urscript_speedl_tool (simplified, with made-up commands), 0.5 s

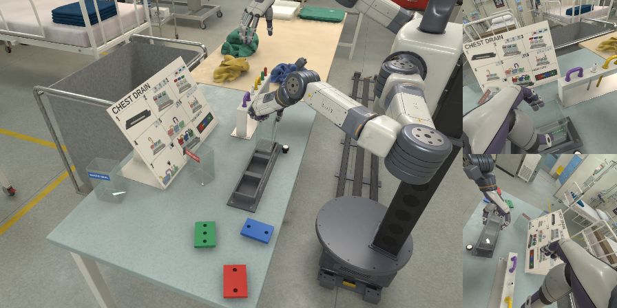R 100 373 1109, 0 100 1, -71 0 -70, 96, tips 15 -12 123, 21 106 124, 4 106 125, -13 107 122, -28 104 102. L 119 551 867, 13 92 37, 96 -2 -29, 51, tips 15 -12 124, 24 -78 125, 7 -78 125, -10 -43 56, -22 -42 51. Camera 724, 0 63 77, 100 0 0

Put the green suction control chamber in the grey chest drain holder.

right: speedl(in_tool([0.000, 0.000, 0.000, 0.00, 0.00, 0.00]), a=5)
right: rq_move(0)
right: set_thumb([0.000, 0.000, 0.000])
right: set_index([0.000, 0.000, 0.000])
right: set_middle([0.000, 0.000, 0.000])
right: set_ring([0.000, 0.000, 0.000])
right: set_little([0.000, 0.000, 0.000])
left: speedl(in_tool([0.010, 0.001, 0.021, -0.01, 0.03, 0.07]), a=5)
left: rq_move(160)
left: set_thumb([0.000, 0.000, 0.000])
left: set_index([0.000, 0.000, 0.000])
left: set_middle([0.000, 0.000, 0.000])
left: set_ring([0.000, 0.000, 0.000])
left: set_little([0.000, 0.000, 0.000])
